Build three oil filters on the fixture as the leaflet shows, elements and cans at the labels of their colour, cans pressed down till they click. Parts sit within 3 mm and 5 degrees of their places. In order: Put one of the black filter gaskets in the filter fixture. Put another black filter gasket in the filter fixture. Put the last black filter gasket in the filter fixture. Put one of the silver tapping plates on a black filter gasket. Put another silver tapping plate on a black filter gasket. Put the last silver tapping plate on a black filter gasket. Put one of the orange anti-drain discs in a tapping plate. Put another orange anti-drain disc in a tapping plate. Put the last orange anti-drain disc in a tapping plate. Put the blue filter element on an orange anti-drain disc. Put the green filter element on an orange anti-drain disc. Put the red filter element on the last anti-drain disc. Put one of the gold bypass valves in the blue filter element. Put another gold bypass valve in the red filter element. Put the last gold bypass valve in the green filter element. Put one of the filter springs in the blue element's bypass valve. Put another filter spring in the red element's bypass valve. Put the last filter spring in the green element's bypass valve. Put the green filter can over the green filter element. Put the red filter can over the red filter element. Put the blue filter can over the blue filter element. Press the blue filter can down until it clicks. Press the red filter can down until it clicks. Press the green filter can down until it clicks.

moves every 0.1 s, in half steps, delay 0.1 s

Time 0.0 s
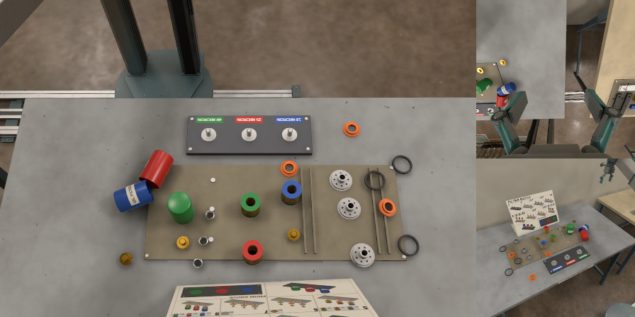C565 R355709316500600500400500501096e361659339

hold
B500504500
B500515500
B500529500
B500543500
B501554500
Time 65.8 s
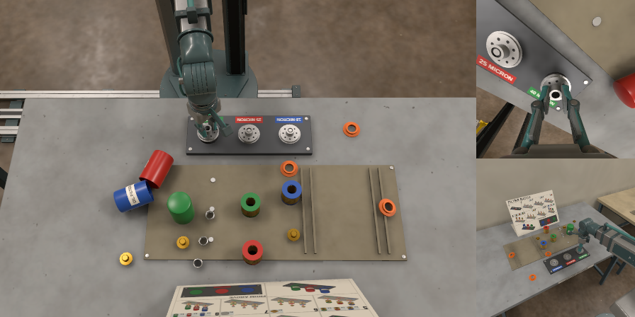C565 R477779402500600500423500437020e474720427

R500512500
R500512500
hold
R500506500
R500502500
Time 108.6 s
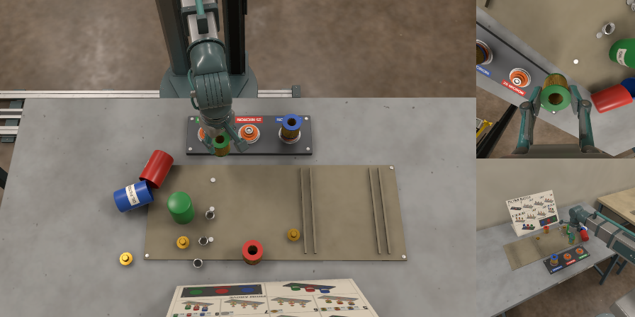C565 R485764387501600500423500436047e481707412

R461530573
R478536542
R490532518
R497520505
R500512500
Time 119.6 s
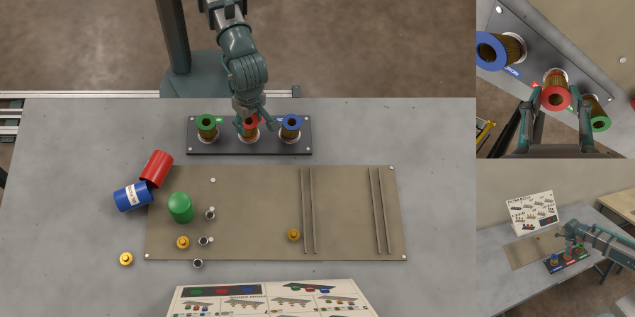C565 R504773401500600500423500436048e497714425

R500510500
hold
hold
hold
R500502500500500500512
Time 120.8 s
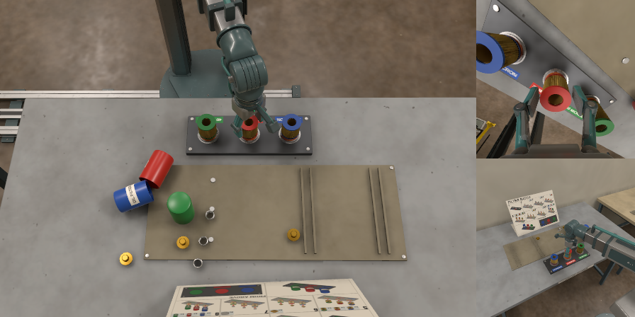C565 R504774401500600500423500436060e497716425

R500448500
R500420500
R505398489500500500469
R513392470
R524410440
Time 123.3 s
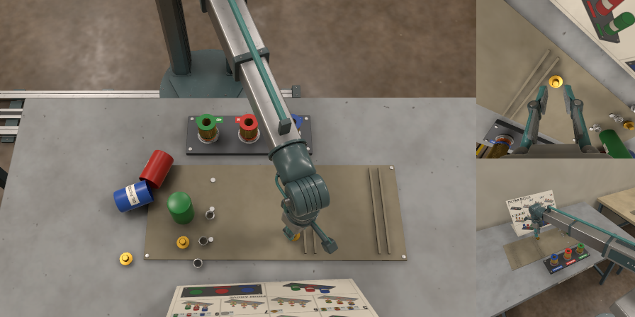C565 R531776331499600500423500436029e523718355

hold
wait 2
R500512500
R498524500
R498536500
R498538500
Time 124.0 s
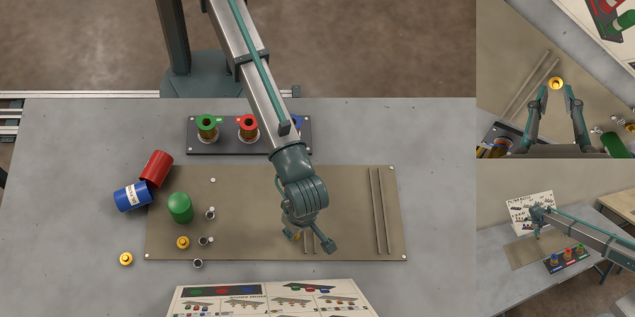C565 R531779331499600500423499436029e523720355

R500534500
R500524500
R500514500
R500508500
hold
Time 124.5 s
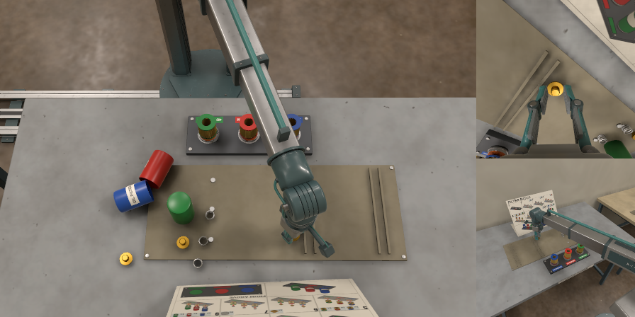C565 R531785331499600500423500436029e523725355

R500502500500500498482
hold
hold
hold
hold
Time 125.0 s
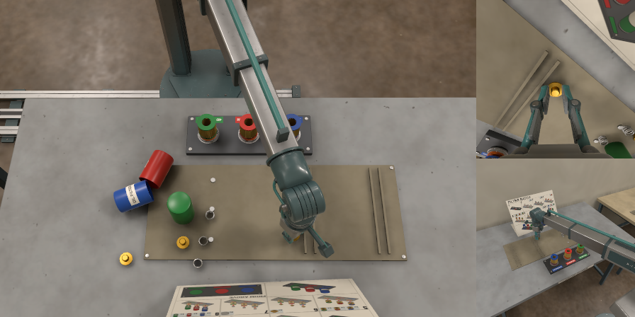C565 R531785331500600500423500436017e523726355

hold
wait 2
R500484502
R501464506
R500438527
R502422554
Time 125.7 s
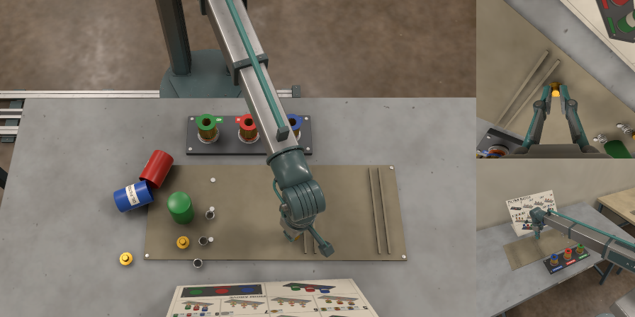C565 R531783331500600500423500436015e523724355

R501422586
R502432611
R500446627
R503456634
R502460636
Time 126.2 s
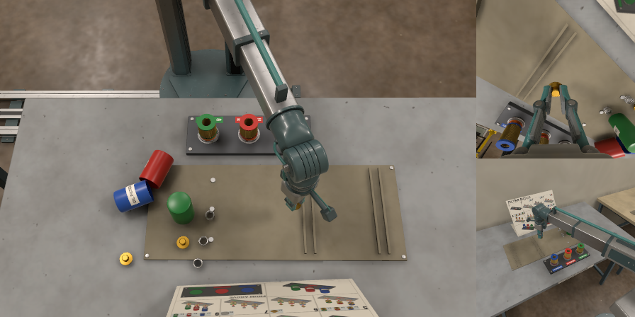C565 R531768349500600500423500436015e522711372

R502464638
R502464638
R502464638
R502470638
R503480634
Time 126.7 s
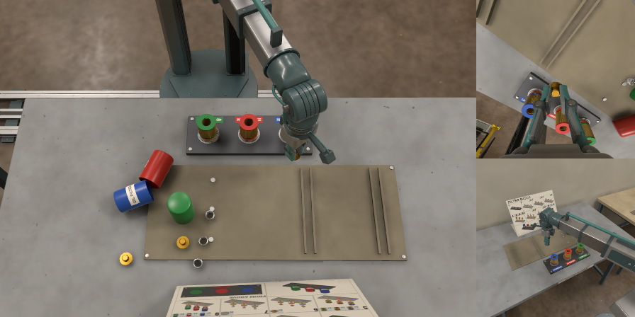C565 R532760378500600499423500436015e521704401

R501500613
R501520586
R501530551
R501530523
R501522506
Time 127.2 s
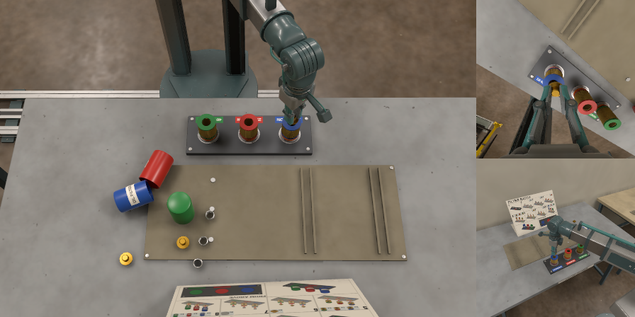C565 R532760400500600500423500436015e520704422

R500514500
hold
R500502500
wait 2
R500502500
R500504500496500499500
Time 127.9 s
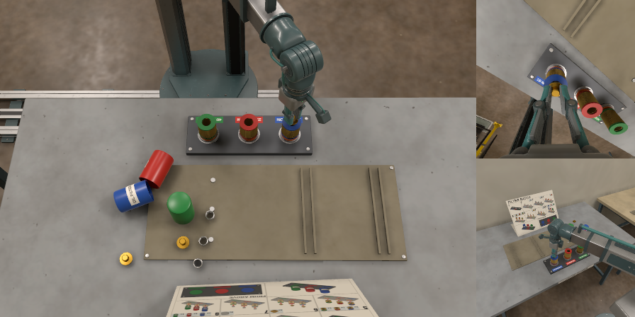C565 R532763401500600500423500436015e520707423

R500508500497500497500
R500510500
R500512500
R500514500
R500512502
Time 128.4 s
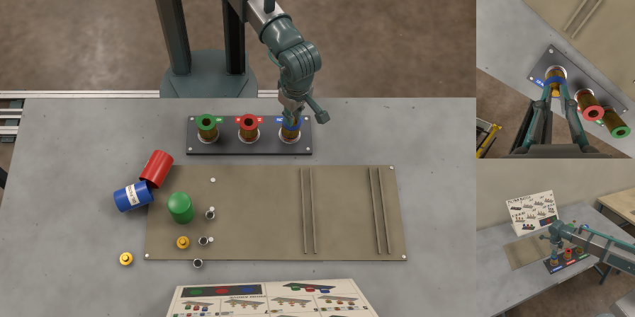C565 R532765401502600499423500436015e520708424

hold
hold
R500502500
hold
hold
R500502500500500500512
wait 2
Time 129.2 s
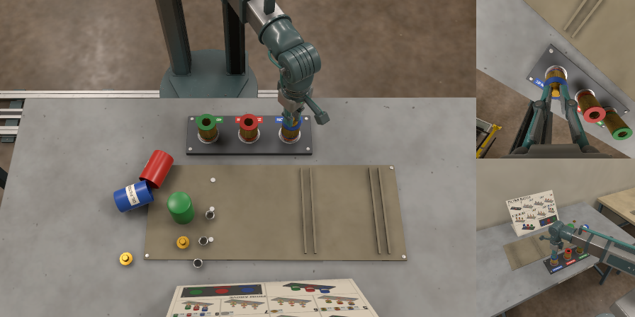C565 R532766401502600498423500436015e519709424

hold
hold
hold
R500492500
R500476500
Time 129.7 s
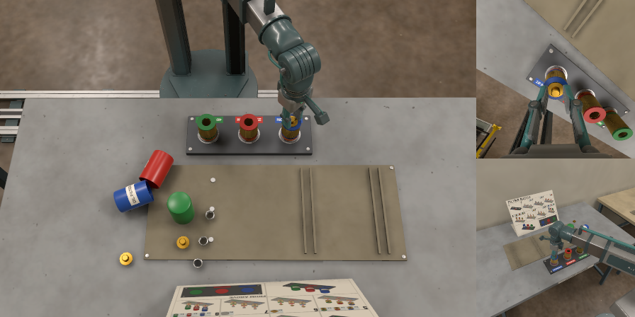C565 R532767401502600498423500436027e519710424

R489458487
R471444467500500500503
R446446441500500500503
R426462420500500500503
R412484406
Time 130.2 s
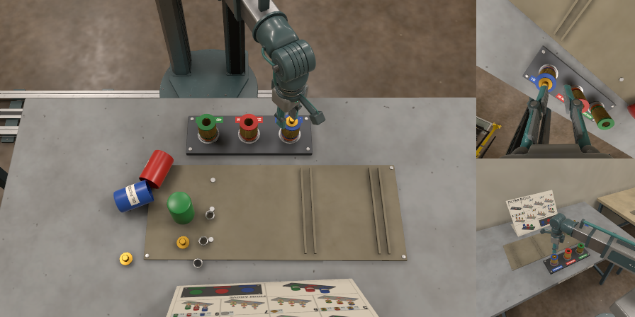C565 R527757395502600498423500436029e516703420

R406500401502500502500
R406508401
R406512401
R406512401
R406514399
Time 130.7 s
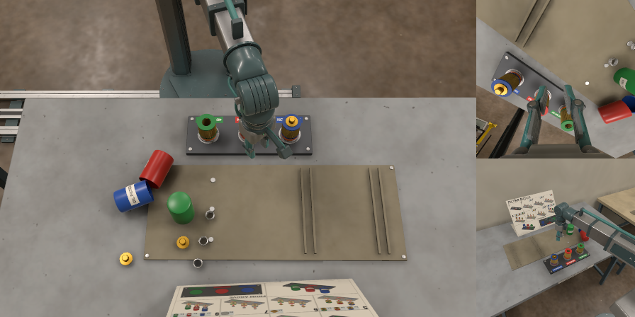C565 R507757374501600500423501436030e501702401

R406512399
R406512399
R406512399
R404514398500500502500
R404516400
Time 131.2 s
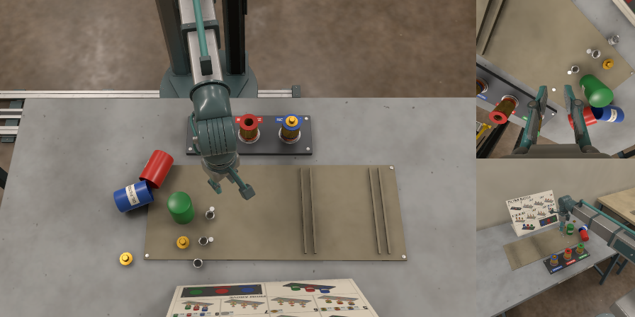C565 R487760353501600499423501436030e485704380

R406518401
R409526404
R412538406
R427552422
R449564445500500502500
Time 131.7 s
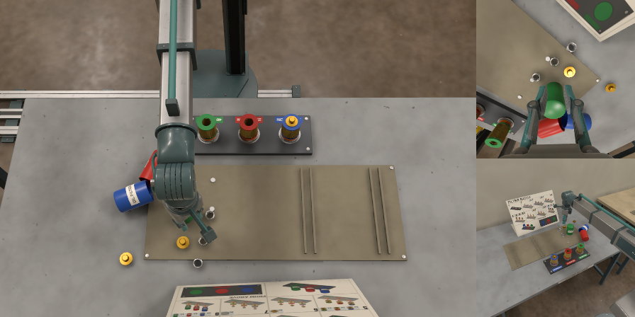C565 R468766332501600500423500436030e468708359

R474562471
R489546487
R497530497
R498516500
R500508500
